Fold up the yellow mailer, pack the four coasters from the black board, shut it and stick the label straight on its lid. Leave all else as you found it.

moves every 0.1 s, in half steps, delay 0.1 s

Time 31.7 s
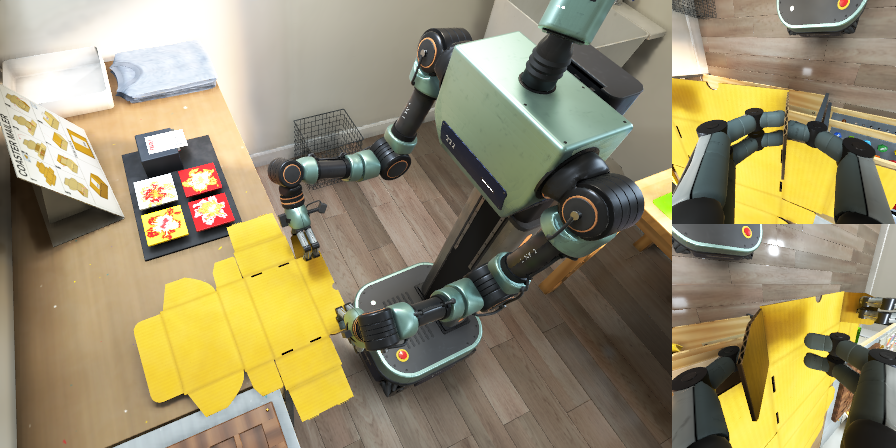C555 R498740393527580446535440428041t500470630i512528631m488528631e554709457 L524747348483591537538540417000t500510629i512495630m488495630e604710360

R516514470493500498500t500502500
R515520473 L501500502
R512524478
R509524481
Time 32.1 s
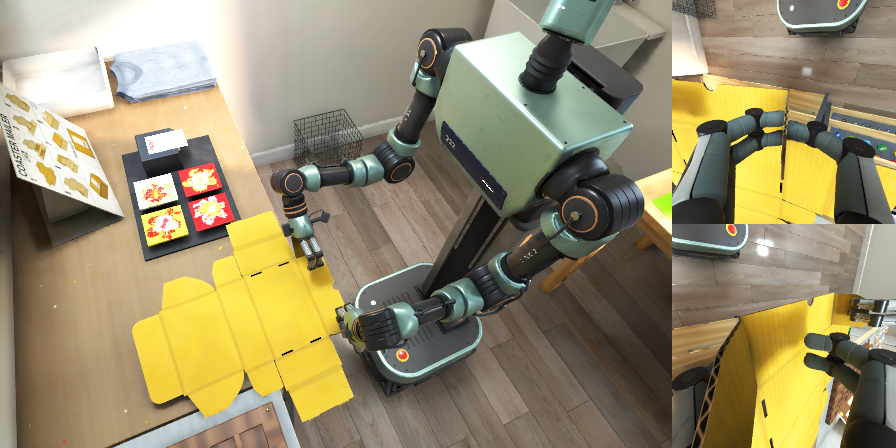C555 R501744387528577442533436431040t500471630i512528631m488528631e557709453 L524747347483592537538540417000t500510629i512495630m488495630e604710360

R504522486
R500516492
R496502499t500501499
R486466510507500504500
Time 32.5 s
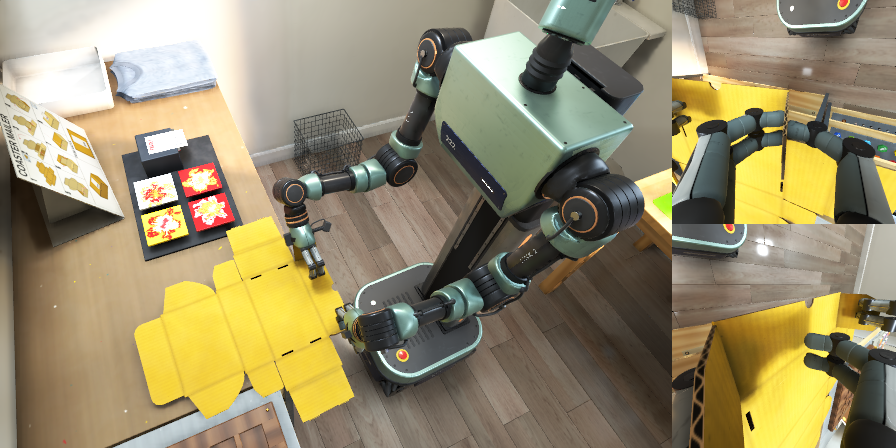C555 R502748384528577442534436431039t500471630i512528631m488528631e557709452 L524747347483591537539540417000t500510629i512495630m488495630e604710360

R471434521515500510500 Lt500489492i500508496m500509495
R450428523519502515500 Lt500496498i500503499m500503499
R431444520522502519500 Lt500501500i500499500m500499500
R415466516523502520500 Lt500502500i500498500m500498500
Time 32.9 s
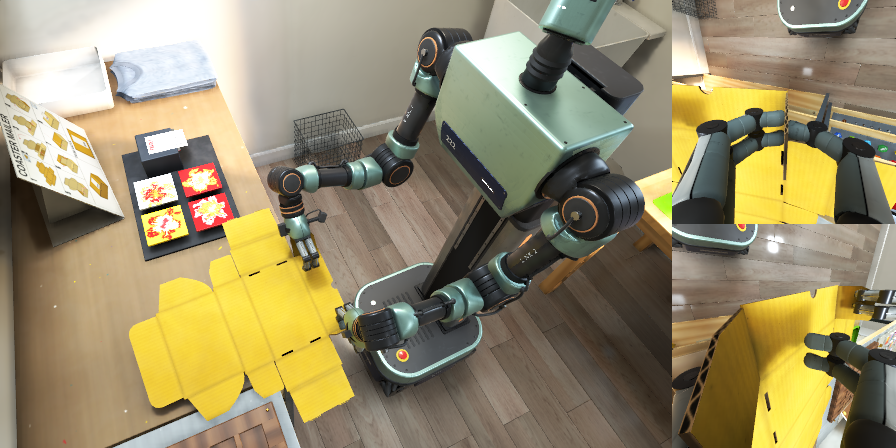C555 R492736389520585452538448424039t500472629i512528631m488528631e550707449 L524747348483591537538541417000t500511630i512494630m488495630e604710360

R405484511521500521500 Lt500500499i500500499m500499500
R401502504519502522500t500499500 Lt500501499i500500499m500499500
R397510497515502523500 Lt500502498i500498499m500497500
R395520491514502521500 Lt500507498i500491498m500490499
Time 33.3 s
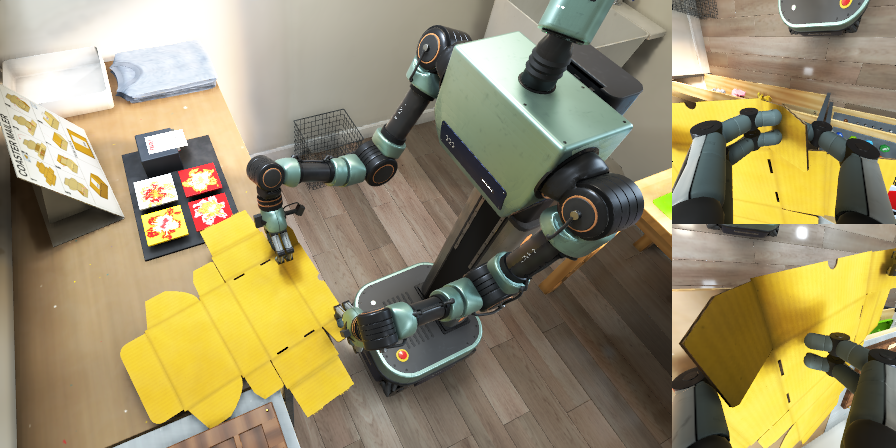C555 R471736391507593464543465417040t500471629i512528631m488528631e537701445 L523747348483591537538541417009t500516631i512490631m488490631e604710360

R396526487514500519500t500500501 L500498492t500502497i500495499m500494499
R402534485511500518500 L470490482t500507500i500491501m500489500
R409534487508502514500 L439480468498500501500t500501500i500496501m500496500
R442522494505502509500t500501500 L421476457492498502500t500505501i500493501m500494500
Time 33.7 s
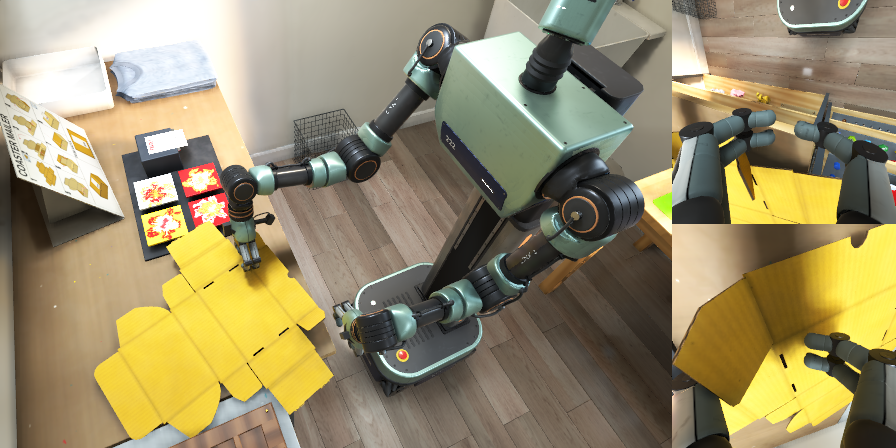C555 R450743388497596472546477414040t500471630i512528631m488528631e523690440 L518746344483592537538540417024t500521630i512481630m488480630e598708356

L418480449488498503500t500502500i500497500m500498500
L421484444485498506500t500505500i500495500m500495500
L422488440483498507500t500502500i500497500m500498500
R504498499 L423494437481496508500t500504500i500495500m500496500
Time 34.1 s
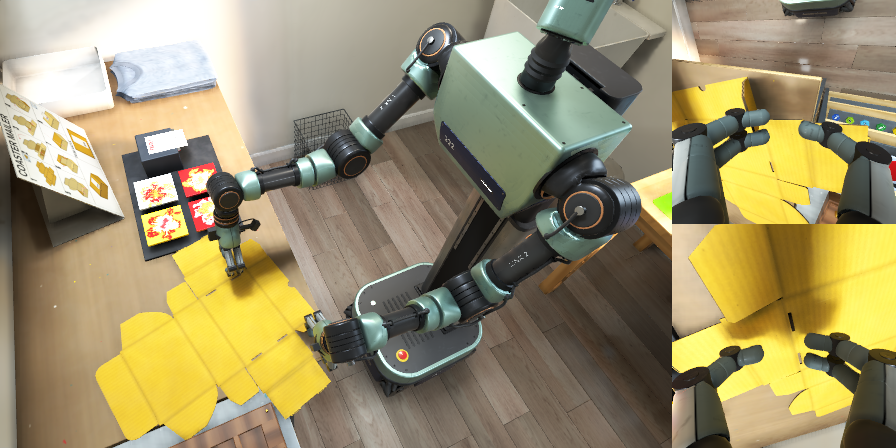C555 R447744388495596473546478414040t500471630i512528631m488528631e522689439 L502743334480594529538535414031t500525630i512477631m488477630e584702348

L420498432479496506500i500497500
L423504429479498506500t500503500i500497500m500496500
L430508431483498505500t500502500m500498500
L458504456488498503500
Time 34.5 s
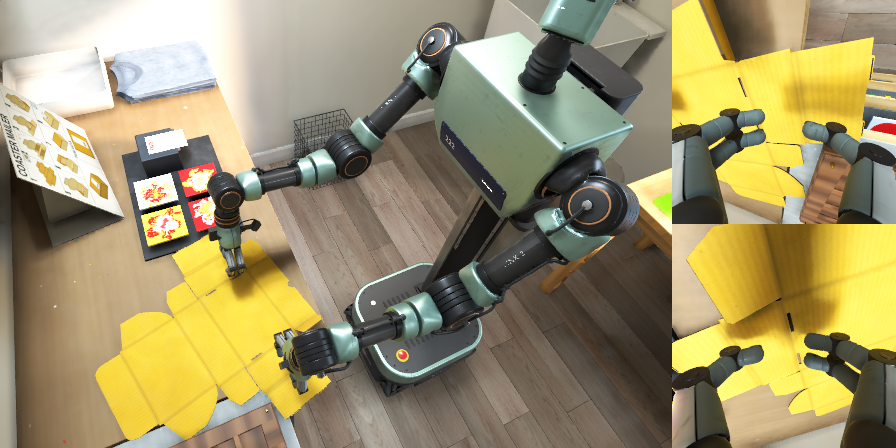C555 R447744388495596473546478414039t500471630i512528631m488528631e522689439 L484744318476596515539524411039t500528630i512473631m488473631e571692341

L487500483
hold
hold
L502498501
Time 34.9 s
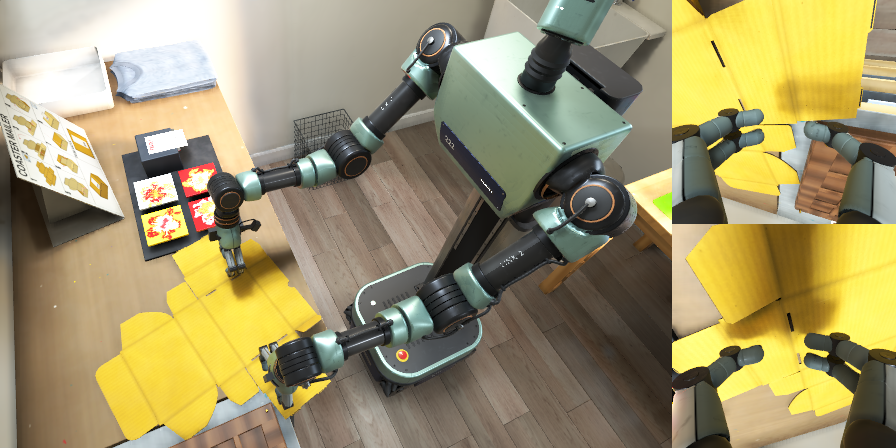C555 R447744388495596473546478414039t500471630i512528631m488528631e522689439 L482744316476596513539522411039t500528630i512472631m488473631e570690340

hold
L500498500
L501498502
L501498502
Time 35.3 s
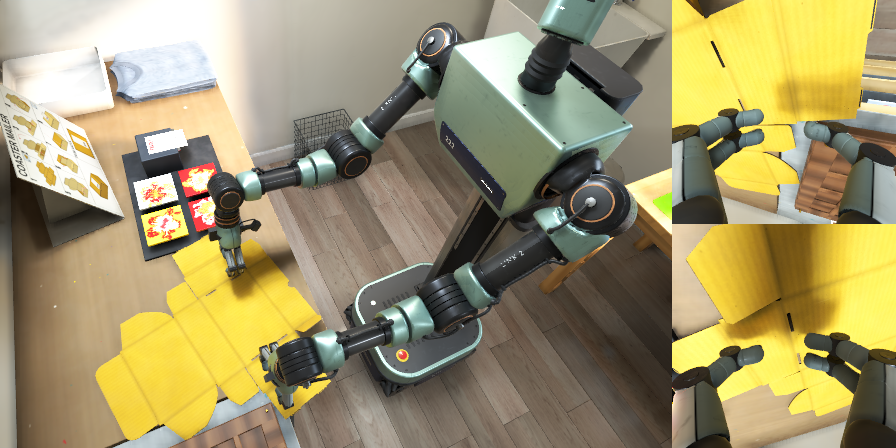C555 R447744388495596473546478414039t500471630i512528631m488528631e522689439 L482744316475596513539522411039t500528630i512472631m488473631e570690339

hold
hold
R502480501 L510502533513492502500t500499500i500501500
R504462499500502500500t500501499 L519506565528484502500t500498500
R514466490496510493500t500501500i500499500m500499500 L526508582534480501500t500499500i500502500m500501500
